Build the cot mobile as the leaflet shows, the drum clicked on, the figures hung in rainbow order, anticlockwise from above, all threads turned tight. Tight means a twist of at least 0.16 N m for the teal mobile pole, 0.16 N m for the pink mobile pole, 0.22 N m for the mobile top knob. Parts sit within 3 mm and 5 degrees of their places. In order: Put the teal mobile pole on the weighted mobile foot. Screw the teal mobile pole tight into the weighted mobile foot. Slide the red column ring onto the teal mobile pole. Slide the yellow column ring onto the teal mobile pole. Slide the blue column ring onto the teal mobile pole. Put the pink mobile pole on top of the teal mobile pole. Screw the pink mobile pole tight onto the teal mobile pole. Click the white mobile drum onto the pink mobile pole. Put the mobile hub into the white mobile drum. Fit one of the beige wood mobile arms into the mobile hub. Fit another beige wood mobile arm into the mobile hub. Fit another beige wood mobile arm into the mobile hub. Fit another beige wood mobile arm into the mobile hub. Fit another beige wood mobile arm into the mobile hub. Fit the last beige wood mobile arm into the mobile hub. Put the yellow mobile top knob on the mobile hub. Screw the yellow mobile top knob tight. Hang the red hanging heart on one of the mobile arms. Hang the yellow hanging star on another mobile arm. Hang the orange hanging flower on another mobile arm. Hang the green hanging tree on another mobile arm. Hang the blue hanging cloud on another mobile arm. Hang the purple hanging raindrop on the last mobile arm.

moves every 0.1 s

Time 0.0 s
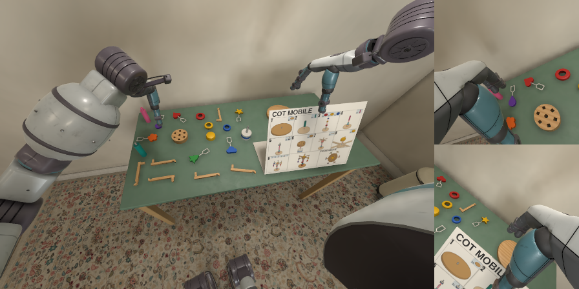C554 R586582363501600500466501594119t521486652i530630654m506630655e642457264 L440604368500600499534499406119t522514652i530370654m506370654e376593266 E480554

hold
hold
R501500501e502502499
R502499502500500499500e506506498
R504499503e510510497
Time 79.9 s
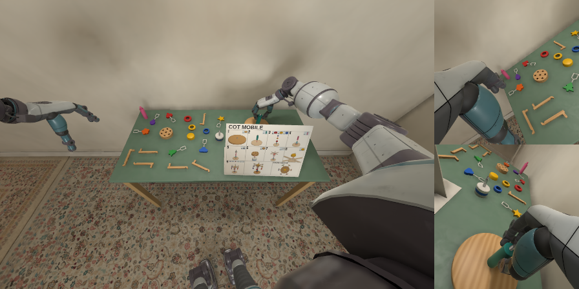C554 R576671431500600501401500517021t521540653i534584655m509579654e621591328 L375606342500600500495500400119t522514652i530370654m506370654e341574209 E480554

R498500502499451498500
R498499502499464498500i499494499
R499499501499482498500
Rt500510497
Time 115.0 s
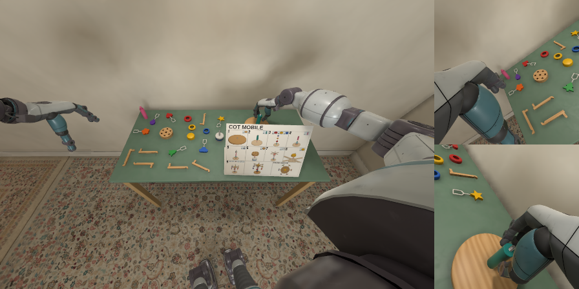C554 R576671430500600500440500580031t521533653i534586655m509582653e640585313 L375606342500600500495500400119t522514652i530370654m506370654e341574208 E480554

Rm501506501
Ri500499500m500501501
Ri500499500
Rt500500501m500499500
R500500500500499500500
R500500501500490499500
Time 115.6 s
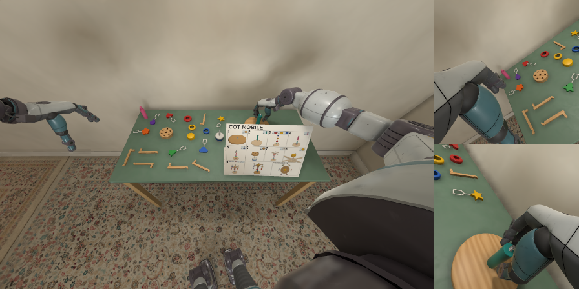C554 R576671430500600500439500579034t521531653i534586655m509586654e640585313 L375606342500600500495500400119t522514652i530370654m506370654e341574208 E480554

R500500501500479499500
R500500502500471500500
R500500502500466500500
R500500502500462500500t500502500i500498500
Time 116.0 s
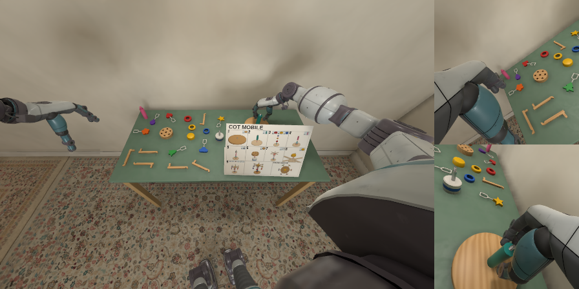C554 R576671431501600501412500547034t521531654i534586655m509586654e634589317 L375606342500600500495500400119t522514652i530370654m506370654e341574208 E480554

R499500502499458500500t500505500i500495500m500496500
R498500502499454500500t500506500i500494500m500495500
R498500502499451500500t500505499i500499499m500495500
R498501502499451499500m500495500
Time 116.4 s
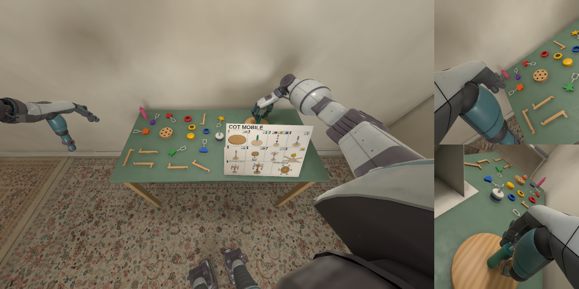C554 R576671431499600501401499484024t521537653i534583655m509580654e616592331 L375606342500600500495500400119t522514652i530370654m506370654e341574208 E480554

R498500501499461498500t501502499i499496499m500500499
R499498500499479498500t501505499i499493499m500499499
R501499499t501510498i499492499m499498499
hold
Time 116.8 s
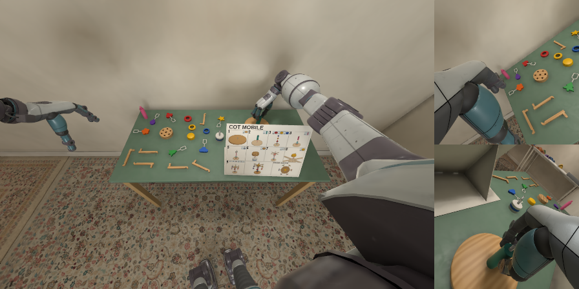C554 R576671432499600500409499459020t521539653i534581655m509579653e601588341 L375607342500600500495500400119t522514652i530370654m506370654e342574208 E480554

Ri499493498m500497499
Rt502512497i499491498m500497499
R501500500500501499500t503520493i498486496m500493497
Rt504524492i498484496m499491497
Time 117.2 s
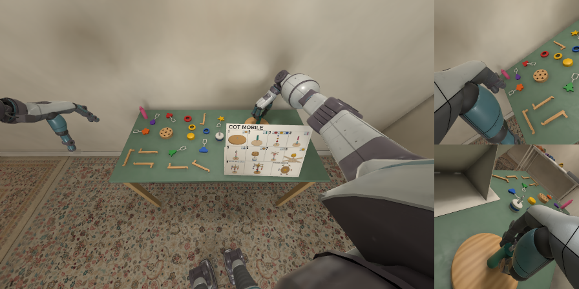C554 R576671432500600500409500460017t521541652i534581655m509576653e601588341 L375607342500600500495500400119t522514652i530370654m506370654e341574208 E480554

R501499500500502500500t504525491i498483495
R501499500500503500500
R501499499500510500500e519501491
R501499499500516500500
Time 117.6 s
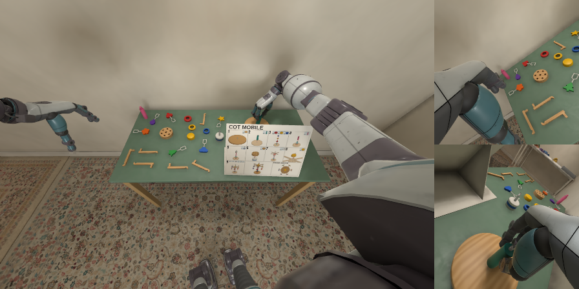C554 R576671432500600500405500468015t519542652i535580655m508574653e604589340 L375607342500600500495500400119t522514652i530370654m506370654e341574208 E480554

R501499499500513500500
hold
hold
R500499500500501500500
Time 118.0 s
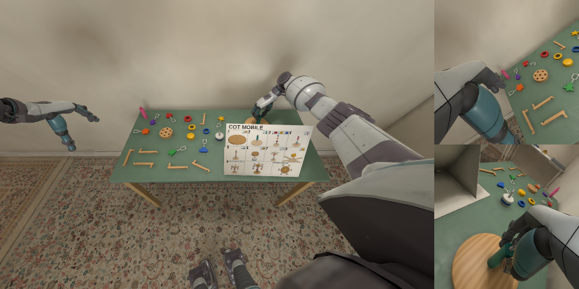C554 R576671432500600500403500476015t518542652i535580655m508575653e608590337 L375606342500600500495500400119t522514652i530370654m506370654e341574208 E480554

Rt508524492i496483495
hold
R501499500501506500500
R501500499501517500500
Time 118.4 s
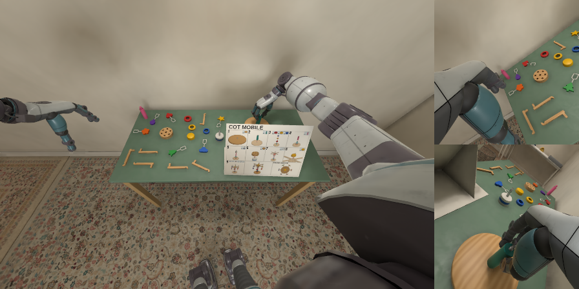C554 R576671432500600500402500481015t518542652i535580655m508575653e610590336 L375606342500600500495500400119t522514652i530370654m506370654e341574208 E480554

R501499499500519500500t509524491
R501499499500512500500
hold
hold
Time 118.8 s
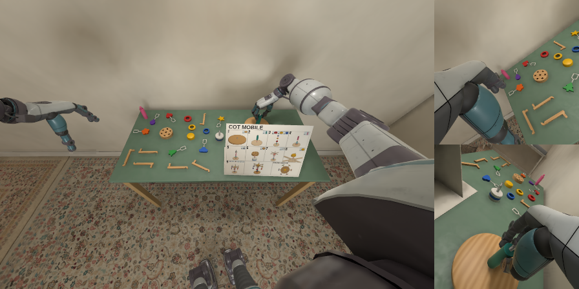C554 R576671431500600500400500496015t517542652i535580655m508575653e616591331 L375606342500600500495500400119t522514652i530370654m506370654e341574208 E480554

Rt511524491i496483494
R501499500500501500500
R501499500500505500500
R501499500500508500500t512524491i496482494
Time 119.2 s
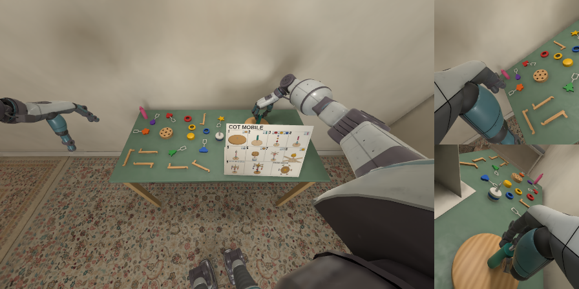C554 R576671431500600499400500499015t517542652i535580655m508575653e617591330 L375606342500600500495500400119t522514652i530370654m506370654e341574208 E480554

hold
R500499500501503500500
R500499500
Rt513524491
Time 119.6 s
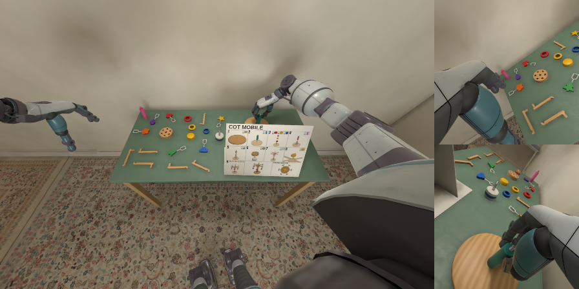C554 R576671431500600500400500503015t517542652i535580655m508575653e619592329 L375606342500600500495500400119t522514652i530370654m506370654e341574208 E480554

hold
R500499500500500499500t507512497i498491498m500497499
R500499500500498499500t499500500i500499500m500499500
R500499500500497500500i500501500m500501500
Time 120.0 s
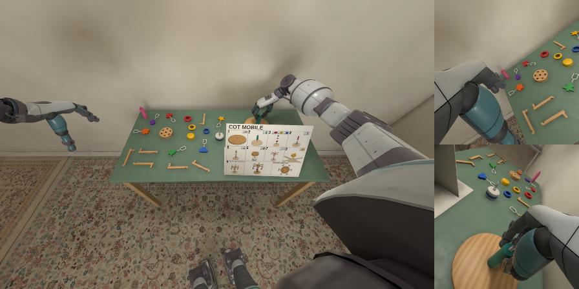C554 R576671431500600500400500500017t517541653i535581655m508575653e618592329 L375606342500600500495500400119t522514652i530370654m506370654e341574208 E480554

R500500500500498500500t500500499
R500500500500498500500t501500500i499500500m500501500
Rt501499500i499500500m500501500
R500500499500499500500t501495500i500504499m500506500
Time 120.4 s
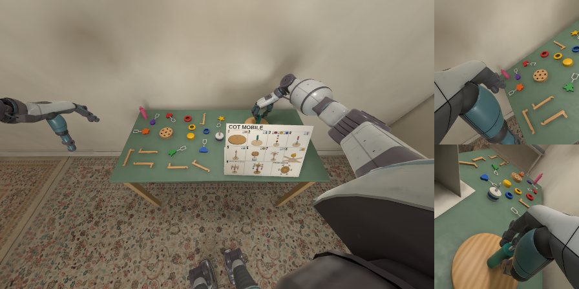C554 R576671431500600500400500498020t517540652i535583656m508577653e617591330 L375606342500600500495500400119t522514652i530370654m506370654e341574208 E480554

Rt502490500i499506499m501510500
Rt503491501i499505499m501510501
Rt503495501i499501500m501504501
Ri500497500m501499501
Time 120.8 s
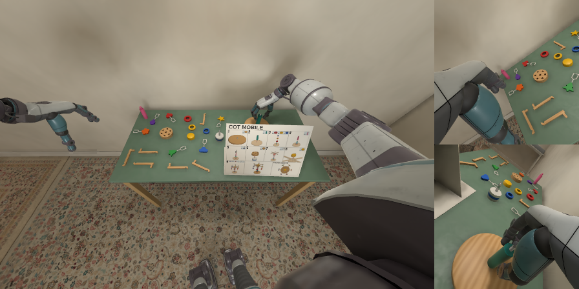C554 R576671431500600500400500498037t520531653i534588654m508587654e617591330 L375606342500600500495500400119t522514652i530370654m506370654e341574208 E480554

R500499501t501498500i500499500m501500500
R500495500m500501500
R500488500
R499476499
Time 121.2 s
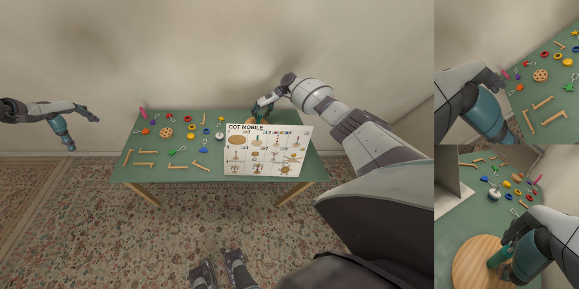C554 R576668431500600500400500498038t521529653i534587654m509587654e618591330 L375606342500600500495500400119t522514652i530370654m506370654e341574208 E480554

R498464497500502500500e519485495
R495456490500506500500e531481487
R491454483500511500500e539480479
R486454476500516500500
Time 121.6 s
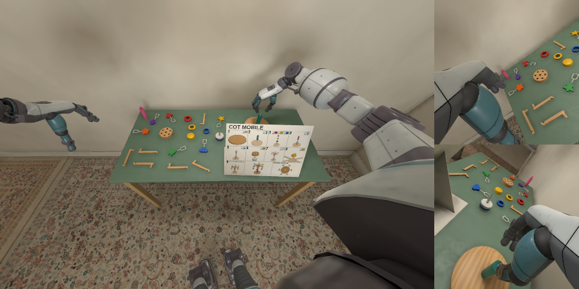C554 R573651426501600500400501508038t521529653i534587654m509587654e629584325 L375606342500600500495500400119t522514652i530370654m506370654e341574208 E480554

R483456471499519501500
R481456469500520501500
R481457469500520501500
R481457469500520501500
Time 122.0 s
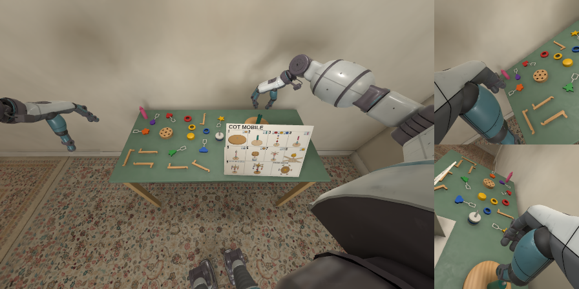C554 R565633414502600501407501536038t521529653i534587654m509587654e645573313 L375606342500600500495500400119t522514652i530370654m506370654e341574208 E480554

R481457469499520502500
R481457469499520502500
R481458470500520501500
R482459471500520501500
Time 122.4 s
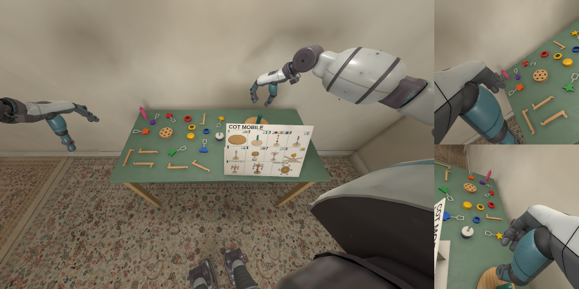C554 R559618403501600500418501558038t521529653i534587654m509587654e655561305 L375606342500600500495500400119t522514652i530370654m506370654e341574208 E480554

R483462474500518501500
R487472480499513501500
R492482487499508500500
R496492495499504500500
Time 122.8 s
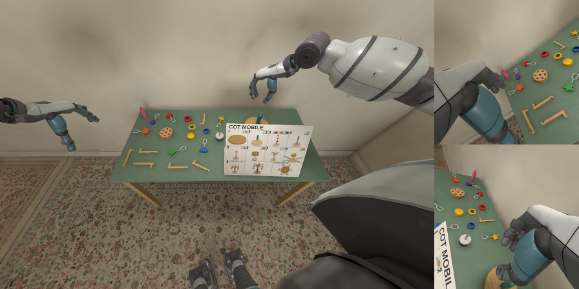C554 R553606395500600500431500573038t521529653i534587654m509587654e658556303 L375606342500600500495500400119t522514652i530370654m506370654e341574209 E480554

R499497499
hold
R501500500500500500500
R500500500
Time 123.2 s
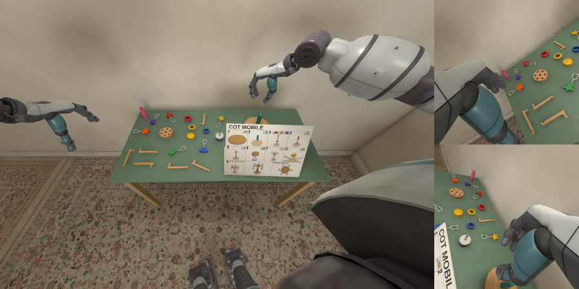C554 R553605394500600500432500574038t521529653i534587654m509587654e658555302 L375606342500600500495500400119t522514652i530370654m506370654e341574208 E480554

hold
B500500497
B500500489
B500500476
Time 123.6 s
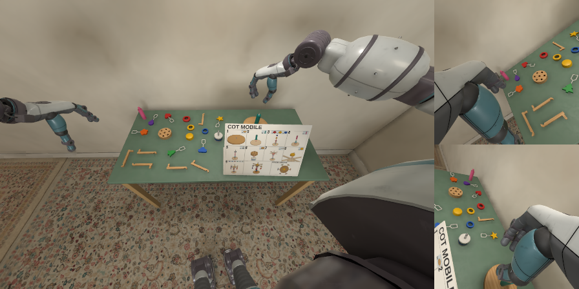C554 R553605394501600500432501574038t521529653i534587654m509587654e657555304 L375606342500600500495500400119t522514652i530370654m506370654e341574207 E480554

B500499462
B500499450
B500499439
B500499431
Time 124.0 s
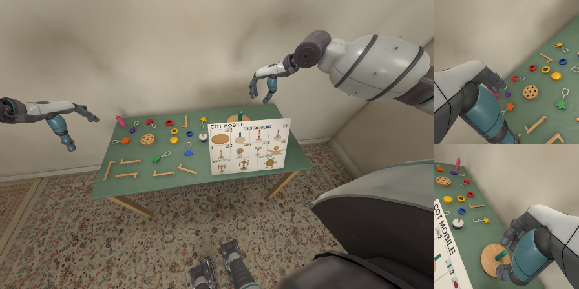C554 R553605394501600500432500574038t521529653i534587654m509587654e658555302 L375606342500600500495500400119t522514652i530370654m506370654e341574208 E480554

B499499424
B499499420
B499499418
B500499418
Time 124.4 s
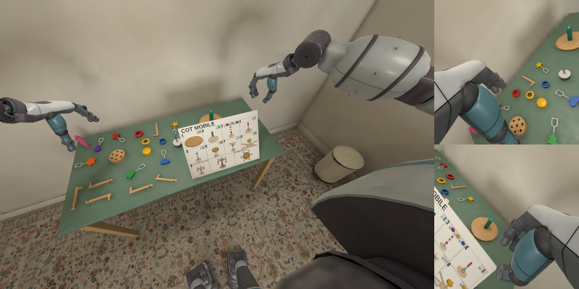C554 R553605395500600500432500574038t521529653i534587654m509587654e655555307 L375606342500600500495500400119t522514652i530370654m506370654e341574204 E480554

B500499420
B500499425
B500500432
B500500441
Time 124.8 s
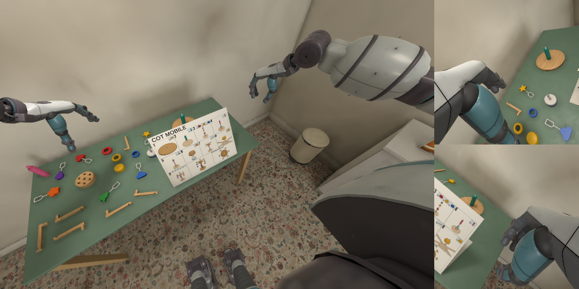C554 R553605394500600500432500573038t521529653i534587654m509587654e656555305 L375606341500600499495499400119t522514652i530370654m506370654e341574205 E480554

B500500452
B500499464
B500499477
hold
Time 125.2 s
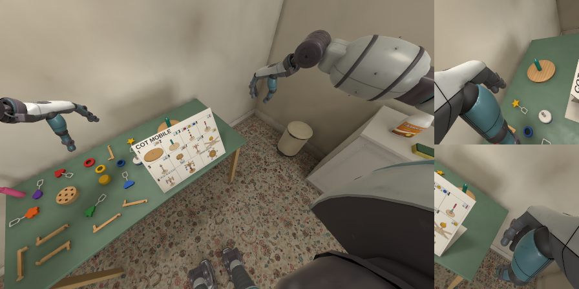C554 R553605394500600500432500573038t521529653i534587654m509587654e657555303 L375606342500600499495499400119t522514652i530370654m506370654e341574208 E480554

hold
hold
hold
hold
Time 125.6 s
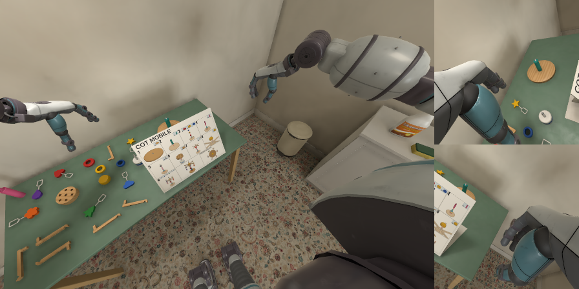C554 R553605394500600500432500573038t521529653i534587654m509587654e658555302 L375606342500600500495500400119t522514652i530370654m506370654e341574208 E480554

hold
hold
hold
Li502500500m501500500
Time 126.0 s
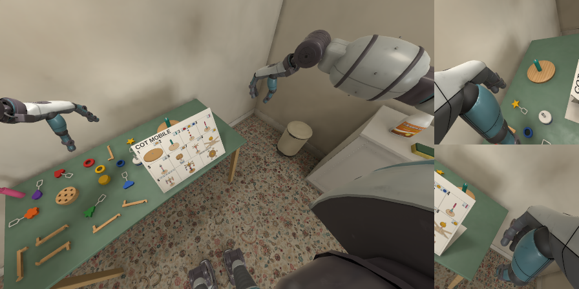C554 R553605394500600500432500573038t521529653i534587654m509587654e658555302 L375606342500600500495500400119t522514652i530370654m506370654e341574208 E480554

Li503500500m502500500
Li503500500m503500500
hold
hold
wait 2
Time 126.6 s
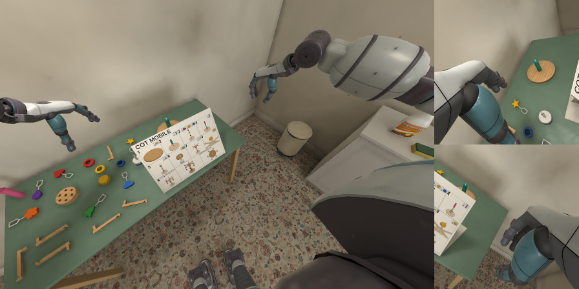C554 R553605394500600500432500573038t521529653i534587654m509587654e658555302 L375606342500600500495500400119t522514652i533371654m509370654e341574208 E480554

L494506501t500499500i500504501m500502500
L487513503500501500500t500495501i500508501m500505500
L477524505t500492501i500510501m500508500
L469532507500502500500t500490501i501510500m500510500
